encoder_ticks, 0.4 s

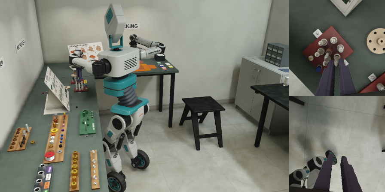R joints 88 109 -71 117 -77 107 -125, 242 -497 182, -6 6 -100, -70 -71 0, 19. L joints 91 -8 -95 45 -88 91 -25, 544 -31 83, -2 8 -100, 98 20 0, 10. Torso joints 328. Base. Camera -1164 1577 899, 48 -78 -39, -85 -53 1
3044,3286,1239,3379,1167,3266,629,19,3082,1955,967,2566,1051,3085,1767,10,328,0,0,2048

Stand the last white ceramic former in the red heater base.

3044,3287,1239,3379,1167,3266,629,19,3067,1954,959,2563,1044,3071,1766,9,328,0,0,2048
